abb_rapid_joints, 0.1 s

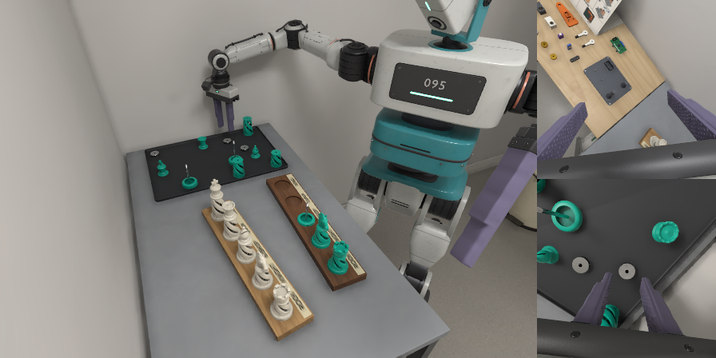R joints 85 120 -96 88 93 -80 -28, 149 -692 880, 0 1 -100, -8 -100 -1, 45. L joints 115 23 -88 50 92 -81 59, 701 186 1220, 55 -14 -82, 38 -83 40, 128. Torso joints 355. Camera 1008 80 1506, -65 -44 -62, -55 84 -1
T_ROB_R: MoveAbsJ [84.8,120.4,-95.6,88.2,93.5,-80.3,-28.3], vmax, fine, tool0;
T_ROB_R: g_MoveTo 44.7;
T_ROB_L: MoveAbsJ [115.5,23.0,-87.5,50.5,92.0,-80.6,59.1], vmax, fine, tool0;
T_ROB_L: g_MoveTo 128.0;
Set_torso [354.6];

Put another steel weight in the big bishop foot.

T_ROB_R: MoveAbsJ [84.9,119.7,-98.8,88.0,93.2,-76.9,-28.0], vmax, fine, tool0;
